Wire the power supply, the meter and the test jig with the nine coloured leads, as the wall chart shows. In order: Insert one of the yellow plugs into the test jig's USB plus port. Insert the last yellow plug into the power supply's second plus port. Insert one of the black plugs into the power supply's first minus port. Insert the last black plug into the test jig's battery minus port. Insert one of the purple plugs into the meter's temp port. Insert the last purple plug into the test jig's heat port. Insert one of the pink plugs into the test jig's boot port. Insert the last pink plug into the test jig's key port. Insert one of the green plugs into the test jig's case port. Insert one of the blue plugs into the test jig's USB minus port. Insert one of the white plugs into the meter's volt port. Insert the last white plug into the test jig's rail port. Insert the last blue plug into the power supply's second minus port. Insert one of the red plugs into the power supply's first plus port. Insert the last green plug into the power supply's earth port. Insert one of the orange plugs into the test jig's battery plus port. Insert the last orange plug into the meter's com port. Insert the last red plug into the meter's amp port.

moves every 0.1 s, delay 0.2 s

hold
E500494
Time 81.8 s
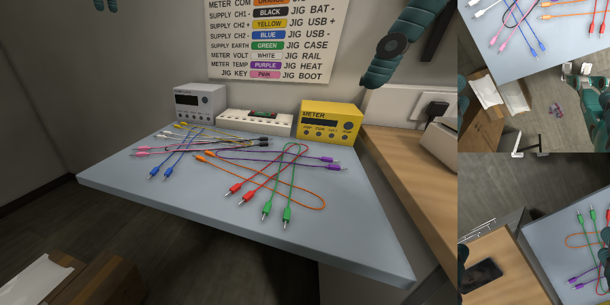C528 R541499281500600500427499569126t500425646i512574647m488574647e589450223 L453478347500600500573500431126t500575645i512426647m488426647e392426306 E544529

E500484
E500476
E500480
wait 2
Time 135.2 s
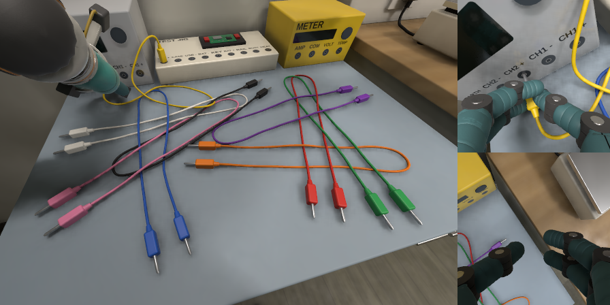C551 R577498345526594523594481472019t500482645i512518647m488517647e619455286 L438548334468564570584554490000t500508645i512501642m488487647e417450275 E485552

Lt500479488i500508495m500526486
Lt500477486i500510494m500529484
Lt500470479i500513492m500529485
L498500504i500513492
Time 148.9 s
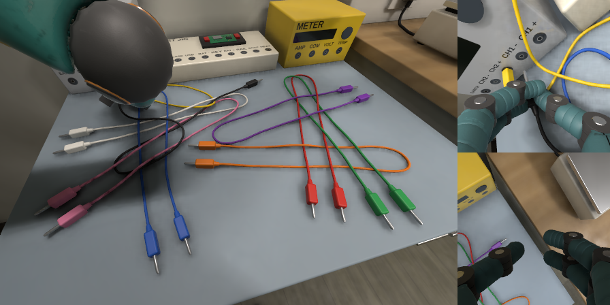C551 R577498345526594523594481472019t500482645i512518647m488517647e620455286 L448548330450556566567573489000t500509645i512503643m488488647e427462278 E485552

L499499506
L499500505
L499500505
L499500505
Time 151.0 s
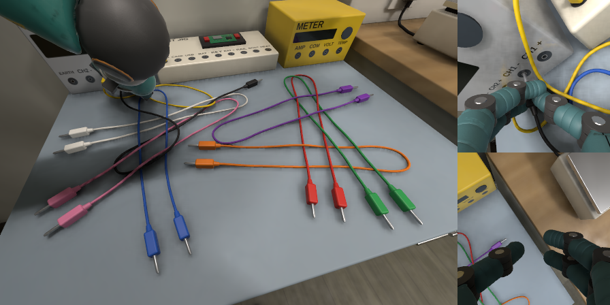C551 R577498345526594523594481472019t500482645i512518647m488517647e620455286 L447548336451558566568572487000t500507644i512504642m488488648e426462278 E485552

L496499512t500476485i500511493m500526487
L497500510t500474483i500513492m500528486
L496500511t500471481i500514491m500530484
L496500512i500514491
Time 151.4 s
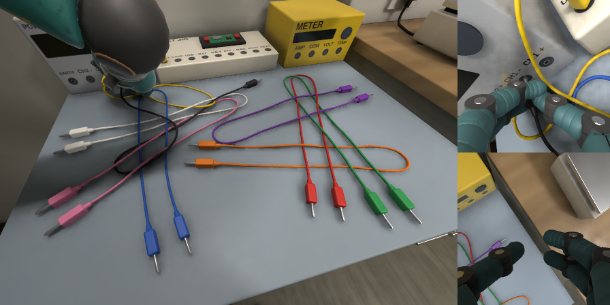C551 R577498345526594523594481472019t500482645i512518647m488517647e619455286 L447548339451558565568572487000t500507644i512504642m488488647e426462278 E485552

L495500512t500472481
L496500511
L496500510
L496500511
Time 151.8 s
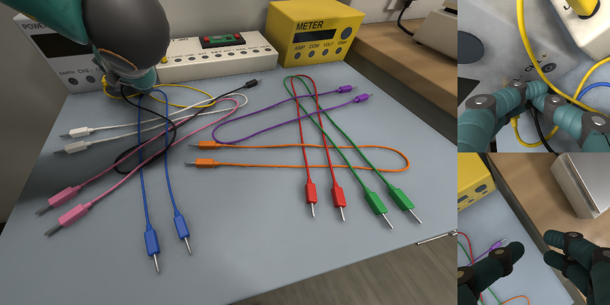C551 R577498345526594523594481472019t500482645i512518647m488517647e619455286 L446548340451558565568572486000t500506643i512505641m488487647e427462278 E485552

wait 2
L497499503
L499499497
L499500497
hold
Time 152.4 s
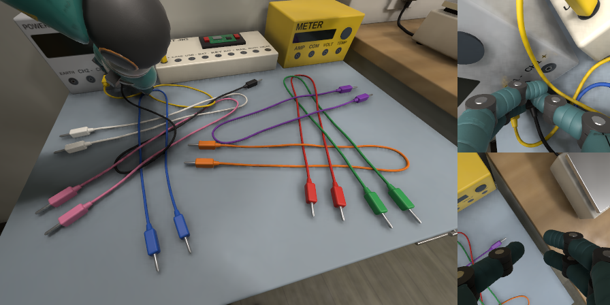C551 R577498345526594523594481472019t500482645i512518647m488517647e619455286 L446548340451558565568572487000t500506643i512505641m488487647e427462278 E485552

L499499498t500474484i500512493m500529486
Lt500474483m500530485
L500500500t500472482i500513492m500531484
Lt500472481
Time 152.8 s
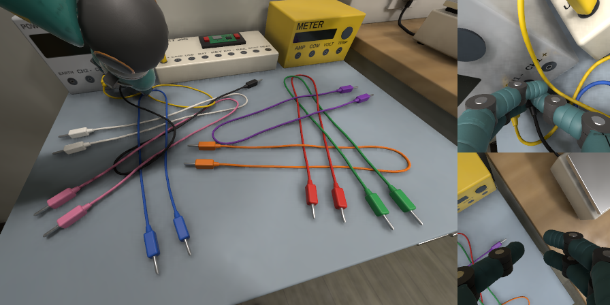C551 R577498345526594523594481472019t500482645i512518647m488517647e619455286 L446548339451557566568572487000t500506643i512505641m488487648e426462278 E485552

hold
hold
L500500500
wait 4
Lt500477485i500510494m500528486
Lt500491494i500497500m500515493
Lt500507501i500483504m500500498
Lt500512502i500479505m500496499
Lt500513503m500495499
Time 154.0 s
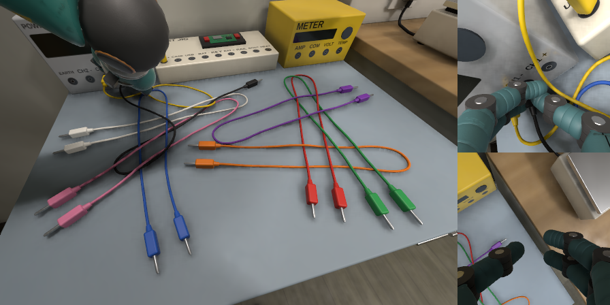C551 R577498345526594523594481472019t500482645i512518647m488517647e619455286 L446548339451558566568572487000t500506643i512504642m488487648e427462278 E485552

Lt500510502
Lt500503501m500498500
Lt500499500
Li500496501m500501500
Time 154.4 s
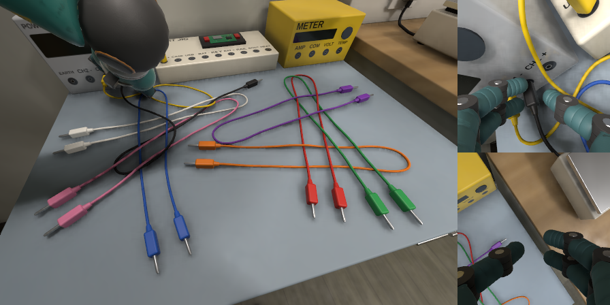C551 R577498345526594523594481472019t500482645i512518647m488517647e619455286 L446548339451558566568572487018t500519646i512485646m488483647e427462278 E485552

hold
R494503500501501499500 Li500495501
R485508500503503497500
R472516501505504494500e480503519 L502495496i500495501
R458523502506505493500e469500527 L506487489500499500500
R448527502507505493500e458498533 L503477481499496495500i500499500
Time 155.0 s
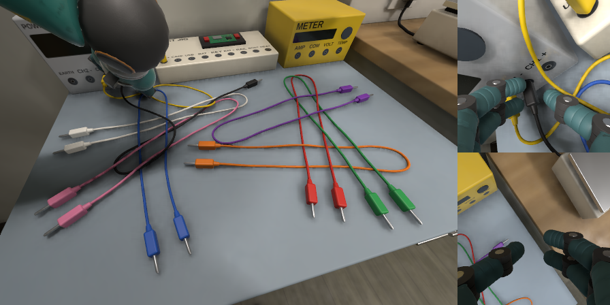C551 R574499345528593524593479470019t500482645i512518647m488517647e618457288 L446548339451558566568572487017t500518646i512484646m488483647e426462278 E485552

R444531501507505493500e449496534 L494470475499491489500i500502500
R443531502507505494500e442494531 L479468474499487485500
R443530502507504494500e436496527 L464470474498484483500
R444531501507504494500e433504522 L454473474498483484500
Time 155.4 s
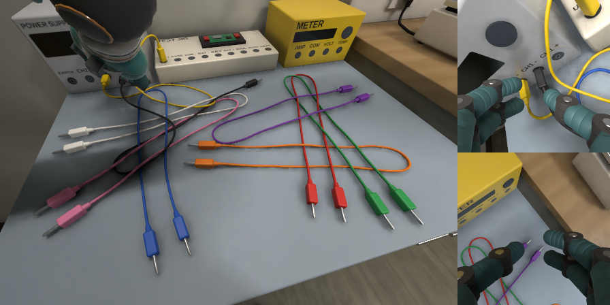C551 R554510346540587530588473461019t500482645i512518647m488517647e600456301 L447539332452562562574567491019t500518646i512481647m488483647e421454277 E485552

R443532501507504494500e428508516 L451474474498483485500
R443530502508504494500e426514509 L451473475498484487500
R443530502508504494500e424517501 L451473475498484488500
R450532501508504494500e429521494 L451475474497484489500
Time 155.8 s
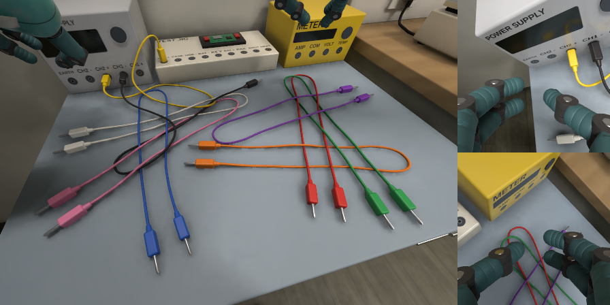C551 R530524347550579535582469452019t500482645i512518647m488517647e571457310 L429527320454574549587548509018t500518646i512482647m488483647e400443264 E485552

R460531502508504495500e439524488 L451473474497483490500
R475529501506502496500 L452473474497483490500
R490525499503501498500 L452474474497482491500
R498516499 L452474474497481491500
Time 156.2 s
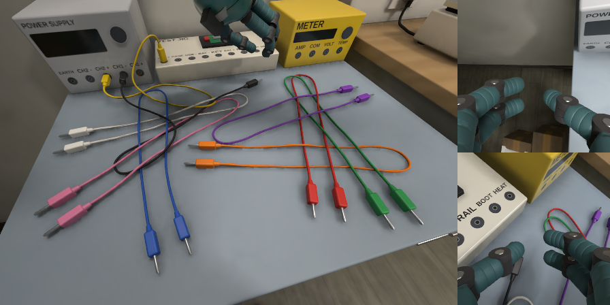C551 R509536348560569540575468443019t500482645i512518647m488517647e541466308 L409516309458583536590533529018t500518646i512482647m488483647e383434244 E485552

R501507500 L452475475496480491500e487490459
L456476477496480492500
L463480480496481494500
R500501500 L473486485496484495500
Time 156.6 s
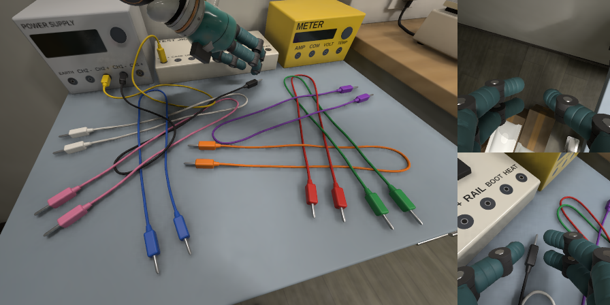C551 R506544348562567541574468441019t500482645i512518647m488517647e535471306 L388505298462590521582523552018t500518646i512482647m488483647e374429224 E485552

L482491491497487497500
L490495496498491498500
hold
L500499500
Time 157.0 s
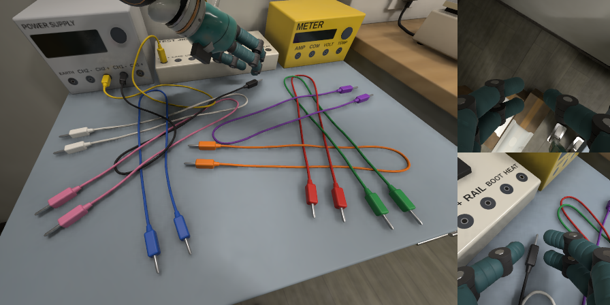C551 R506544348562567542574468441019t500482645i512518647m488517647e535472306 L376499291466594507569520570018t500518646i512482647m488483647e373429217 E485552

hold
L500500500
hold
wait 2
L500499500
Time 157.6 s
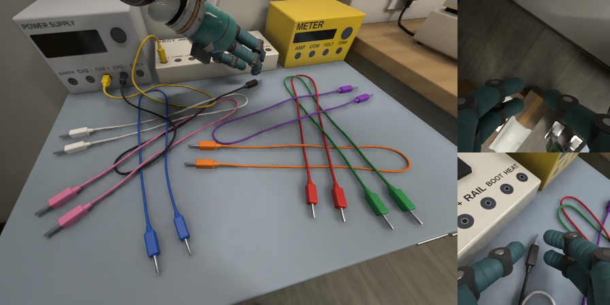C551 R506544348561567542574468441019t500482645i512518647m488517647e535472306 L375498290466594505567520572018t500518646i512482647m488483647e373428217 E485552

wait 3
R500502500
R500504499
R500505498
R500505498
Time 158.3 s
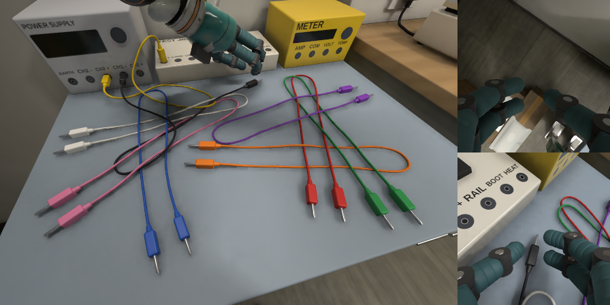C551 R506544348561567542574468441019t500482645i512518647m488517647e535472305 L375498290466594505567520572018t500518646i512482647m488483647e373428217 E485552

R500506499
R500506500
R500506500
R500505500
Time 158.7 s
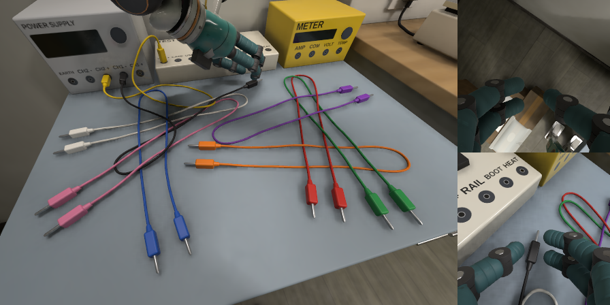C551 R506546347562567542574468441019t500482645i512518647m488517647e535473305 L375498290466594505567520572018t500518646i512482647m488483647e373428217 E485552

R500505500
R500505500
R500505500
R500505500
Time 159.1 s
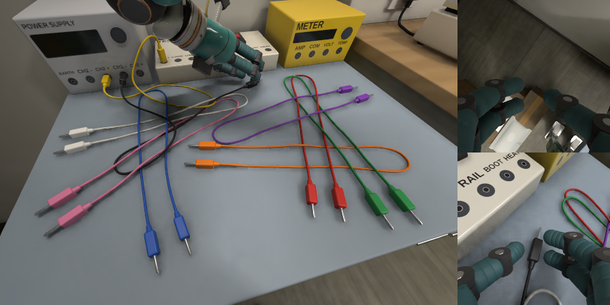C551 R506549347562567541574468441019t500482645i512518647m488517647e534475304 L375498290466594505567520572018t500518646i512482647m488483647e373428217 E485552

R500506500
R500506500
hold
R501503499500500500500
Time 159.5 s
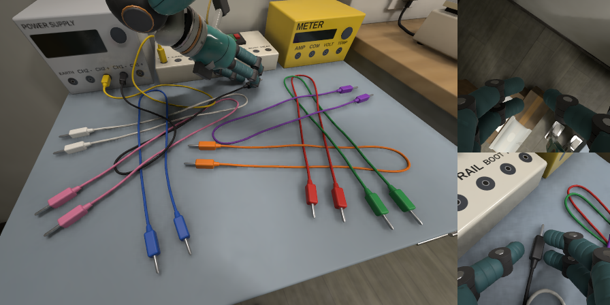C551 R506551347562567542574468441019t500482645i512518647m488517647e533476304 L375498290466594505567520572018t500518646i512482647m488483647e373428217 E485552

R500500500t500498501
R501499500
Rt500497501
hold
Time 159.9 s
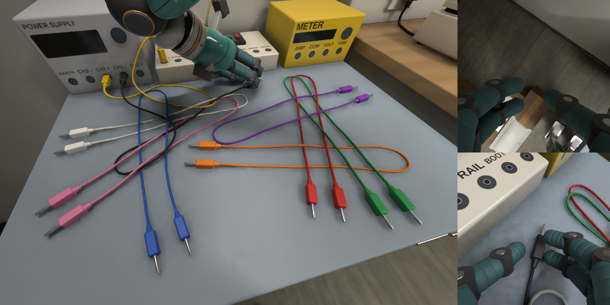C551 R506551347561567542574469441017t500483645i512518647m488517647e533477304 L375498290466594505567520572018t500518646i512482647m488483647e373428217 E485552

R500500500
Rt500498501
Rt500504501i500495500m500495500
R500501500t500505500
R500502500t500506500i500495500m500495500
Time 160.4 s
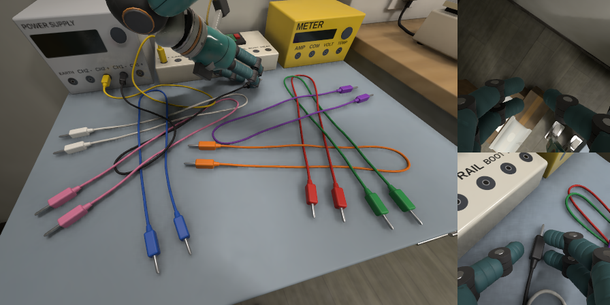C551 R506551347562567542574469441019t500482645i512518647m488517647e533476304 L375498290466594505567520572018t500518646i512482647m488483647e373428217 E485552

R501503500t500506500i500495500m500494500
Rt500505500i500495500m500495500
Rt500500499i500495500m500499500
R501502500500500500500t500499499i500495500
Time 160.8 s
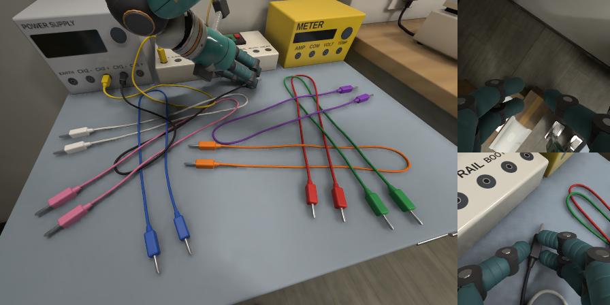C551 R506551347561567542574469441006t500488646i512511647m488512647e533477304 L375498290466594505567520572018t500518646i512482647m488483647e373428217 E485552

Ri500495500
R500501500t500511496i500493497m500490496
Rt500523488i500485491m500480491
R500499500t500532480i500479486m500471485
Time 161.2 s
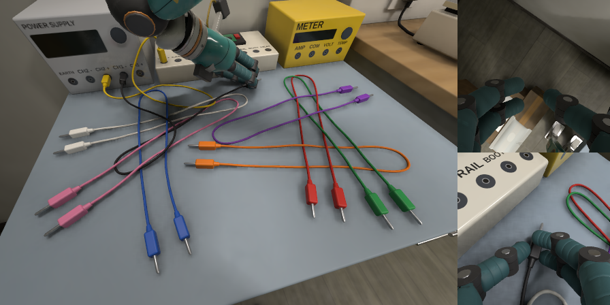C551 R506551347561567542574469441004t500488645i512506647m488512647e533477304 L375498290466594505567520572018t500518646i512482647m488483647e373428217 E485552

R500496500t500529482i500483489m500470484
R500492500t500525484i500487492
R500488500t500519489i500492495m500473486
R500487500t500513494i500496498m500477489
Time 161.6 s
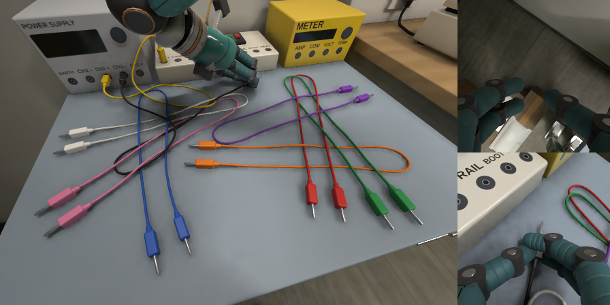C551 R506550347561567542574469441000t500495643i512498642m488513648e534476304 L375498290466594505567520572018t500518646i512482647m488483647e373428217 E485552

R500486500t500508497i500499500m500481492 L500500500
R500487500t500509496
R500489500
R500493500
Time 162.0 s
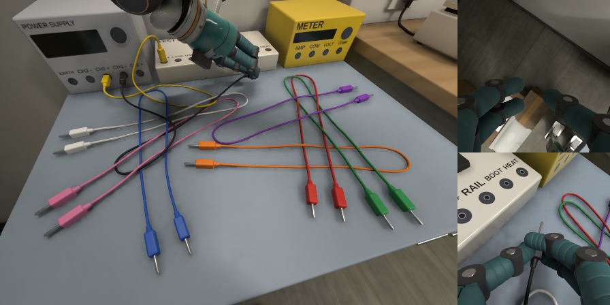C551 R506545347561567542574469441000t500493644i512500643m488513648e535472305 L375498290466594505567520572018t500518646i512482647m488483647e373428217 E485552

hold
hold
R500500500
hold
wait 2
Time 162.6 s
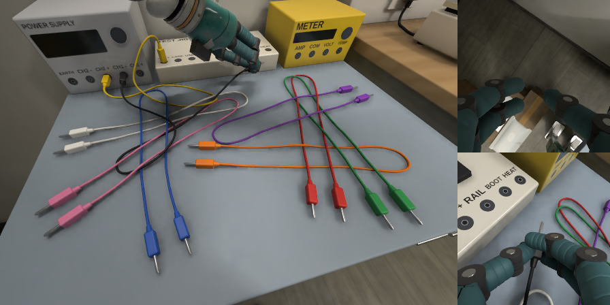C551 R506542347561567542574469441000t500493644i512500643m488513648e536470306 L375498290466594505567520572018t500518646i512482647m488483647e373428217 E485552

R500501500
R500502500
hold
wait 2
R499491500501501504500
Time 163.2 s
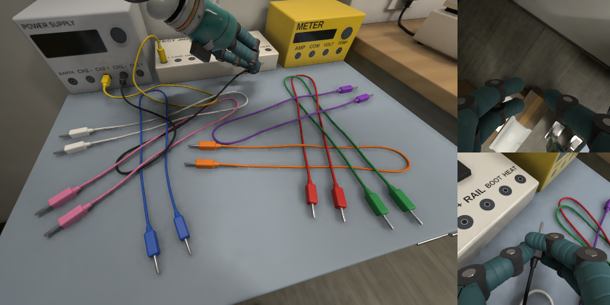C551 R506543347561567542574469441000t500493644i512500643m488513648e535471306 L375498290466594505567520572018t500518646i512482647m488483647e373428217 E485552

R498481501501502510500m500480491
R496473505501505520500
R493472507501508530500
R490476509501511536500t500513494i500495497m500478489
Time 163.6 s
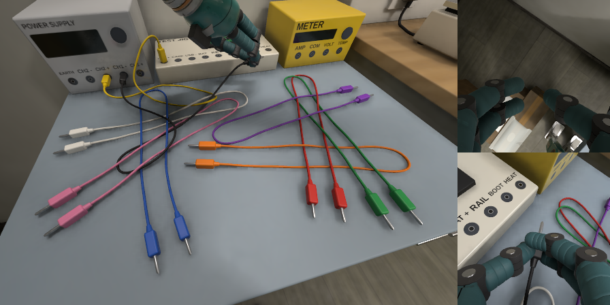C551 R505538347555572542576477439000t500493644i512500643m488513648e539467307 L375498290466594505567520572018t500518646i512482647m488483647e373428217 E485552

R487484511499512538500t500516492i500492496m500475488
R484490512497513538500t500519489i500490494m500473485
R483494513495513538500t500522487i500489493m500471484
R483496513493513538500t500524485i500487492m500468482
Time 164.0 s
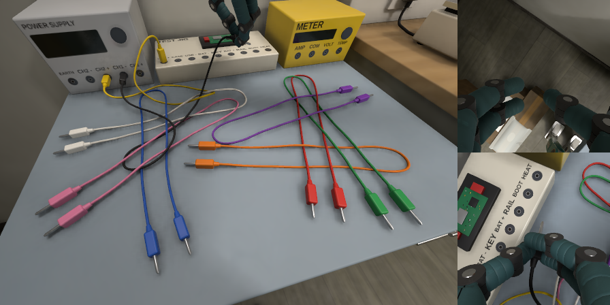C551 R499529351517592535567516427000t500493644i512499642m488513648e558461311 L375498290466594505567520572018t500518646i512482647m488483647e373428217 E485552

R484496513491514538500t500525484i500487492m500467481
R485495513488514538500i500487492
R487496512487512536500
R490499509487510532500
